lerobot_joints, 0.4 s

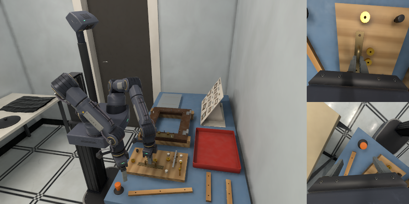R joints 62 22 30 112 -41 44 -48, 333 -440 151, 0 0 -100, -65 76 0, 92. L joints -49 85 -4 55 -11 56 54, 427 -244 59, 0 0 -100, 3 100 0, 9. Torso joints 592. Base. Camera 705 -1111 907, -24 86 -45, 97 24 -5
{"right_j1.pos": 62.5, "right_j2.pos": 21.6, "right_j3.pos": 29.9, "right_j4.pos": 112.4, "right_j5.pos": -40.6, "right_j6.pos": 44.0, "right_j7.pos": -47.5, "right_grip.pos": 83, "left_j1.pos": -49.2, "left_j2.pos": 85.0, "left_j3.pos": -3.9, "left_j4.pos": 54.9, "left_j5.pos": -11.3, "left_j6.pos": 55.7, "left_j7.pos": 54.2, "left_grip.pos": 8, "t1.pos": 592.2, "forward.pos": 0.0, "left.pos": 0.0, "turn_left.pos": 0.0}

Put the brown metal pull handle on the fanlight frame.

{"right_j1.pos": 62.5, "right_j2.pos": 21.6, "right_j3.pos": 29.9, "right_j4.pos": 112.5, "right_j5.pos": -40.6, "right_j6.pos": 44.0, "right_j7.pos": -47.5, "right_grip.pos": 83, "left_j1.pos": -50.0, "left_j2.pos": 80.4, "left_j3.pos": -3.8, "left_j4.pos": 57.1, "left_j5.pos": -11.0, "left_j6.pos": 58.1, "left_j7.pos": 54.2, "left_grip.pos": 0, "t1.pos": 592.3, "forward.pos": 0.0, "left.pos": -0.1, "turn_left.pos": 0.0}
